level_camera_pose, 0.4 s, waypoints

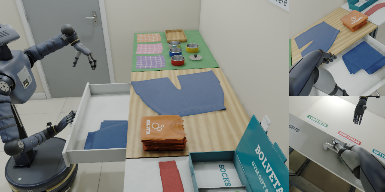R -506 1052 1312, 87 36 33, 33 -93 13, 0, tips 64 96 80, 23 80 104, 5 83 111, -13 78 105, -31 69 92. L -389 644 1315, -15 96 -22, -98 -12 13, 96, tips 15 12 123, 21 -106 124, 4 -106 125, -13 -107 122, -28 -104 102. Base. Camera 1052, -3 55 83, 100 5 0
R374763578587536533533407513000t500500500i500500500m500500500r500500500l500500500 L403661579485596478402488513096t500500500i500500500m500500500r500500500l500500500 B500500500

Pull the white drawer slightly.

R393763578587537533535407513000i500501500m500502501r500500501l499499500 L412668588488598482401490510096
